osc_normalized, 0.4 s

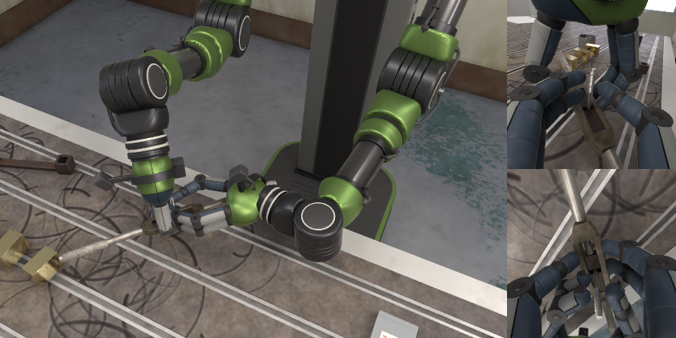R 692 -97 913, 0 -1 -100, -74 -67 1, 22, tips 0 -20 145, 12 17 146, -12 21 146. L 675 -82 939, 46 -88 -11, -88 -47 0, 13, tips 0 15 146, 12 -14 147, -12 -14 146. Camera 1023 231 1533, -60 -30 -75, -44 90 0

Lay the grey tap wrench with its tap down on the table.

[0.000, 0.000, 0.000, 0.000, 0.000, 0.000, 0.88, 0.000, 0.000, 0.000, 0.000, 0.000, 0.000, 0.000, -0.010, -0.009, -0.060, 0.112, 0.023, 0.000, 0.000, 0.000, 0.80, 0.000, 0.000, 0.000, 0.000, 0.000, 0.000, 0.000, 0.000, 0.000]
